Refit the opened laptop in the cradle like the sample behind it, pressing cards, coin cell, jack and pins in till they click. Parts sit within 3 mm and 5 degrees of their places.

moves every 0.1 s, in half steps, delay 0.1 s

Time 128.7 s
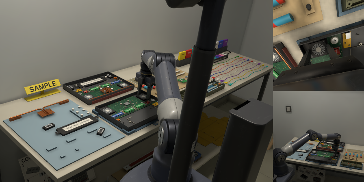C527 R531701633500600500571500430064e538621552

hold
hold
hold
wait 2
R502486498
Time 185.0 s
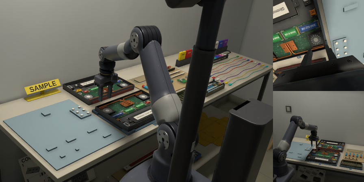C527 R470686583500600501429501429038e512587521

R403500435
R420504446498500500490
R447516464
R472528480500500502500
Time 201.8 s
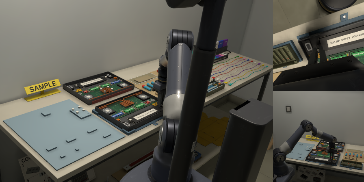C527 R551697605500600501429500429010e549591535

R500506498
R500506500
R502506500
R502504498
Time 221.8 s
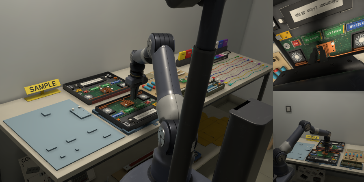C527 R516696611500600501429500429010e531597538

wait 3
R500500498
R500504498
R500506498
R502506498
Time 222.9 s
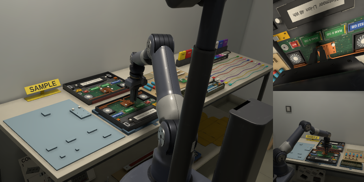C527 R516698611500600501429500429010e531598538

hold
R500510500
R500518500
R502524500
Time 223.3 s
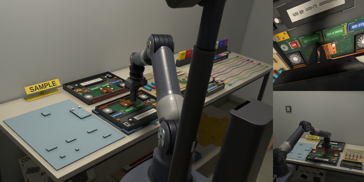C527 R516698611500600501429500429010e531598539

R502528500
R502530498
R502526498
R502528498
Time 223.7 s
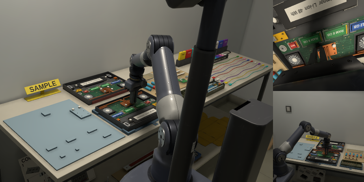C527 R516700611500600501429501429010e531599539

R502526498
hold
hold
R502514498
R502506498
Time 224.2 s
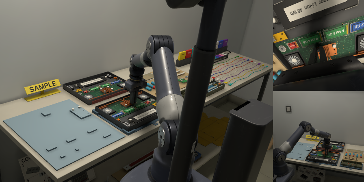C527 R516700611500600501429501429010e531599539

R502502498
R502498498500500500510
R502496500500500500503
hold
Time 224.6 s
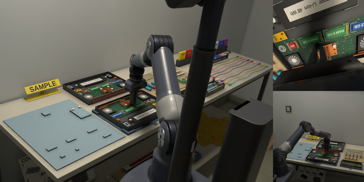C527 R516700611500600501429500429020e531599539

hold
hold
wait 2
R502490498
R502476498
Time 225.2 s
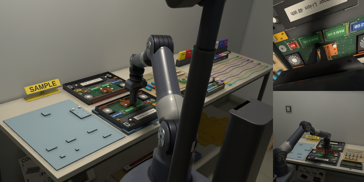C527 R516700611500600501429500429013e531599539

R498456496
R486444495
R459448485
R432458473500500500509
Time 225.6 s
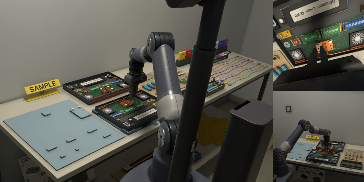C527 R512689610500600501429501429013e530594535

R405476461
R386490456500500500507
R380500455
R378500455
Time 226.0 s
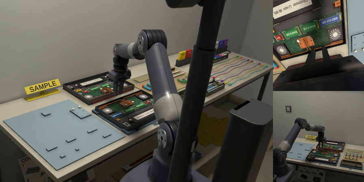C527 R485686600500600501429501429024e518592530

R378500453
R382498453
R382498455
R384500457
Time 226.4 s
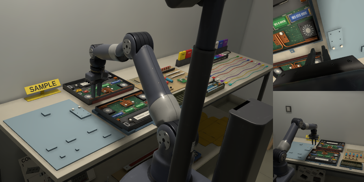C527 R461686592500600501429501429024e505596526

R399500462
R417504468
R448516480
R473530490
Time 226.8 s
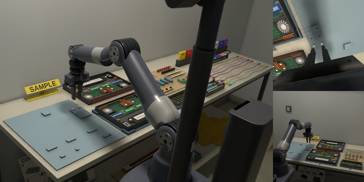C527 R443688585500600501429501429024e495603524

R492532497
R500528498
R504522500
R504514500
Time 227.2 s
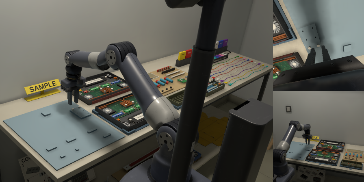C527 R442695585500600501429501429024e494606525

R502508500
hold
hold
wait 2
R504506500
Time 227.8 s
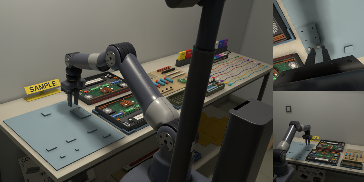C527 R442696585500600501429500429024e494606525

R504516500
R502524500
R502524498
R502516498500502500500
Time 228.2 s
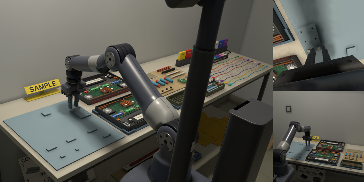C527 R442701585500600501429500429024e493608526

R502508500
R502502500500500500500
R502500500
hold
R502498500500500500482
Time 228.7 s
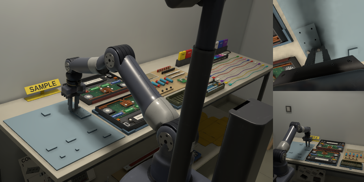C527 R442702585500600501429501430023e493609526

hold
hold
hold
hold
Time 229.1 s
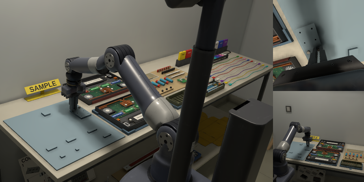C527 R442702585500600501429501430010e493609526

hold
R502490498
R502476498
R504456500
R510442503
R531440512
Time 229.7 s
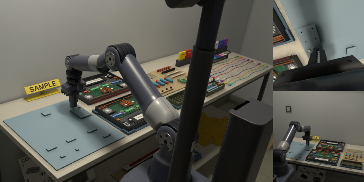C527 R443694585500600501429501430010e494605525

R558448522
R589468535
R612486544
R620496547
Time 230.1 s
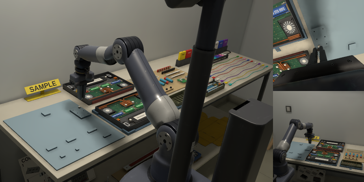C527 R457687591500600501429500430010e505597526

R622496547
R620498547500498500500
R618500545
R607500542
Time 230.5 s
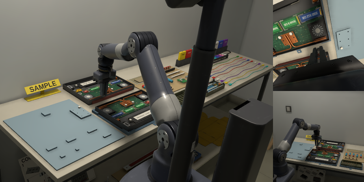C527 R487686602499600500429500429010e518594531

R589502535
R558512522
R531524510
R512530503
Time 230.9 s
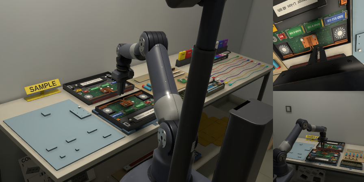C527 R500688608499600500429500429010e524595535

R504530500
R500522498
R500514498
R502508498
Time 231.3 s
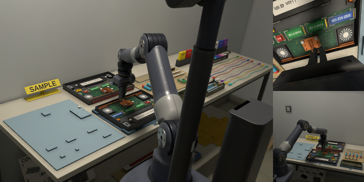C527 R501694608500600500429500429010e524597536

hold
hold
R500498498
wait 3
R502500500
R500504500
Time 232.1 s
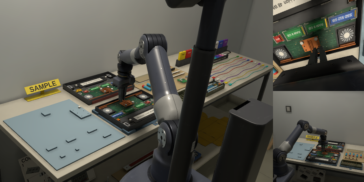C527 R501695608500600500429500429010e524598536

R500506498
R500506498
R502506498
R502506498
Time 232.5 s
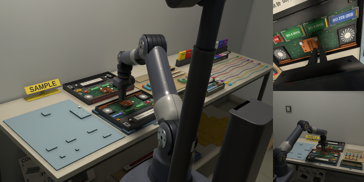C527 R501697608500600500429500429010e523598537

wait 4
R500500498
R500502498
hold
hold
R500510498
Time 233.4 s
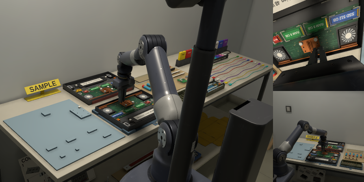C527 R501698608500600501429500429010e523599537

R500518498
R500526498500500500500
R502530496
R505532492
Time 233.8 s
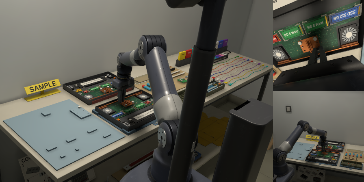C527 R500699609499600502429501429010e523599537

R505530492
hold
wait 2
R505534492
R505538492
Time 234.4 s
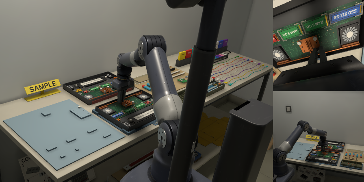C527 R500700609499600502429501429010e523600538

R506538494
R506538494
hold
hold
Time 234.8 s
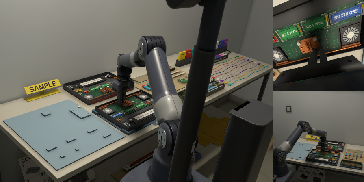C527 R500700609499600502429501429010e523600538

R506524494
R506512494
R506506494
R506500494498500498510
R505498492498500498504
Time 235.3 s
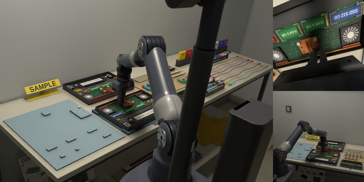C527 R500700608500600501429501429014e523600538

hold
hold
hold
hold
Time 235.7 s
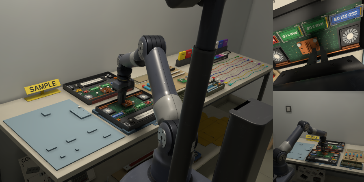C527 R501700608500600501429501429014e523600537

hold
hold
hold
hold
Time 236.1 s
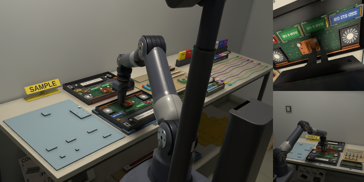C527 R501700608500600501429501429014e523600537

hold
hold
hold
hold
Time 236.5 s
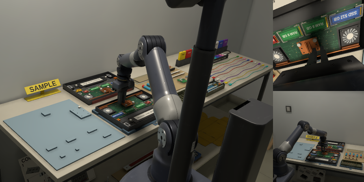C527 R501700608500600501429501429014e523600537

hold
hold
hold
hold
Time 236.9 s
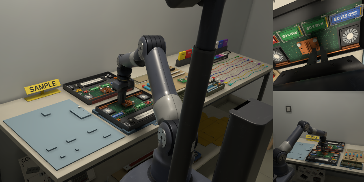C527 R500700608500600501429501429014e523600538

hold
hold
hold
hold
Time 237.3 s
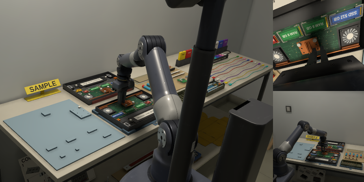C527 R500700608500600501429501429014e523600538

hold
hold
hold
hold
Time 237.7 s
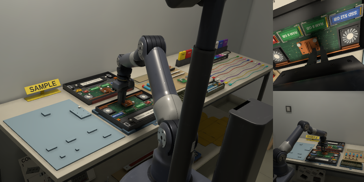C527 R501700608500600501429501429014e523600538

hold
hold
hold
hold
